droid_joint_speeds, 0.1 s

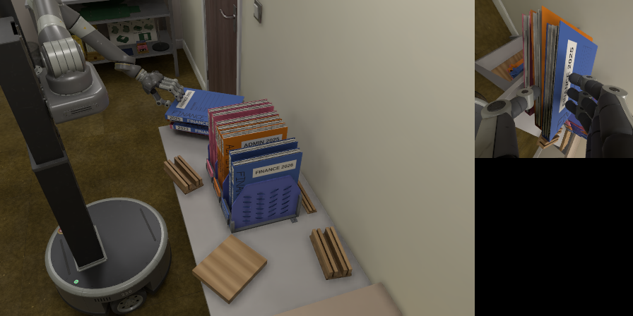R joints -92 77 -42 116 -33 20 135, 495 177 117, 62 -52 -60, 45 -39 80, 51, tips 0 -38 175, 30 36 178, 0 36 178, -30 36 178. Torso joints 867. Base. Camera -14 -1356 1181, 36 65 -67, 88 -48 1

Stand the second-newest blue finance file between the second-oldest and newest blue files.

[0.02, 0.04, -0.08, 0.11, 0.04, -0.30, 0.10, 0.67, 0.000, 0.000, 0.000, 0.000, 0.000, 0.000, 0.000, 0.000, 0.000, 0.000, 0.000, 0.000, 0.000, 0.000, 0.000, 0.00]
